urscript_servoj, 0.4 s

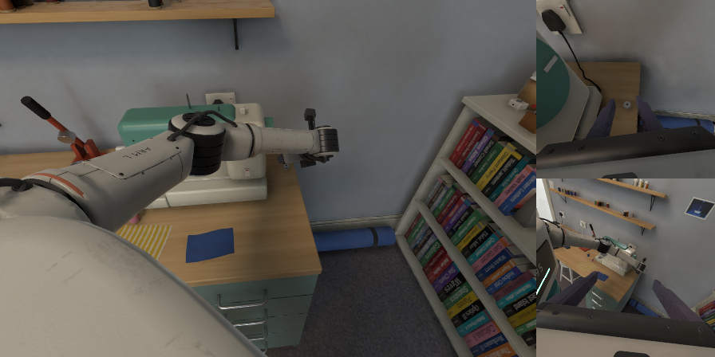R joints 61 36 -6 137 -81 91 13, 334 -65 482, 32 84 -44, 95 -31 9, 128. L joints 71 25 -92 48 -144 71 98, 688 415 62, 38 60 -70, 85 -53 0, 47. Torso joints 351. Camera 134 52 585, 57 46 -68, 63 -78 0
servoj([1.0640, 0.6225, -0.1023, 2.3935, -1.4151, 1.5885, 0.2208]) # right
rq_move(0) # right
servoj([1.2475, 0.4394, -1.6141, 0.8319, -2.5100, 1.2430, 1.7149]) # left
rq_move(160) # left
set_torso([0.351])

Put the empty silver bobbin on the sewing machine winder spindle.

servoj([1.0634, 0.6226, -0.1019, 2.3931, -1.4150, 1.5885, 0.2200]) # right
servoj([1.2301, 0.4318, -1.6145, 0.7908, -2.5071, 1.1886, 1.6858]) # left
rq_move(178) # left
